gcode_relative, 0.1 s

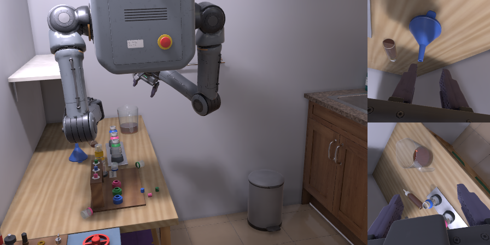R 528 -75 300, 59 15 -80, -49 -72 -49, 94. L 403 271 153, 65 25 -72, -34 94 2, 40. Base. Camera -1284 207 717, 92 -24 -31, -27 -96 -3

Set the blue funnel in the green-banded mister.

T1 G91 G1 X4.2 Y-4.3 Z11.2 A2.1 B-1.9 C-2.0 S94.0
T2 G91 G1 X7.6 Y-0.6 Z-6.0 A0.1 B-0.4 C0.0 S39.8
